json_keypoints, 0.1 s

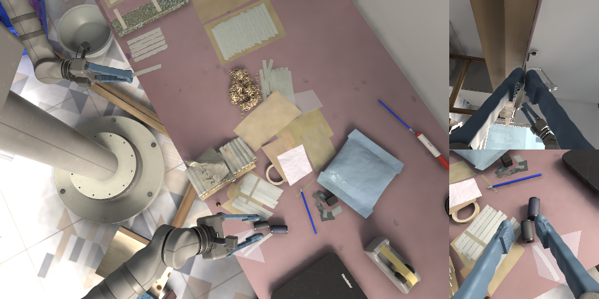R 692 -128 813, 72 31 -62, 39 -92 0, 31. L 230 235 742, 99 10 0, 0 0 100, 1. Camera 615 -126 1750, -4 19 -98, 98 21 0
{"right": {"points": [605.5, -164.6, 887.6, 682.3, -104.2, 813.3, 702.2, -151.2, 813.3]}, "left": {"points": [110.9, 222.7, 742.0, 230.3, 234.9, 752.7, 230.3, 234.9, 731.5]}}

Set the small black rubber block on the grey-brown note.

{"right": {"points": [605.5, -164.6, 887.6, 682.2, -104.3, 813.3, 702.2, -151.3, 813.3]}, "left": {"points": [110.9, 222.6, 742.3, 230.3, 234.9, 752.2, 230.3, 234.9, 732.1]}}
